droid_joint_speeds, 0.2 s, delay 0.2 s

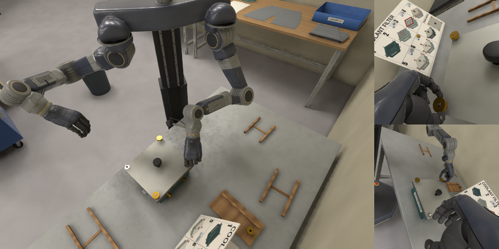R joints 107 70 -69 95 110 -109 -80, 267 -436 322, 0 -1 -100, 26 97 -1, 40, tips 15 19 124, 21 74 126, 4 74 125, -13 75 122, -28 76 109. L joints 31 29 -91 102 2 -75 49, 412 -19 124, 0 0 -100, -95 30 0, 11, tips 11 -27 125, 24 -64 125, 7 -43 71, -9 -41 64, -22 -40 58. Torso joints 754. Base. Camera 855 -88 916, -64 10 -76, 22 97 -5

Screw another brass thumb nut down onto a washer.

[-0.01, 0.00, 0.00, 0.00, 0.00, 0.01, 0.01, 0.59, 0.000, 0.000, 0.000, 0.000, 0.000, 0.000, 0.000, 0.000, 0.000, 0.000, 0.000, 0.000, 0.000, 0.000, 0.000, 0.01, 0.00, 0.00, 0.00, 0.01, 0.01, -0.01, 0.97, -0.044, 0.059, 0.011, 0.034, -0.057, 0.015, 0.000, 0.000, 0.000, 0.000, 0.000, 0.000, 0.000, 0.000, 0.000, 0.000, 0.000, 0.000, 0.00]
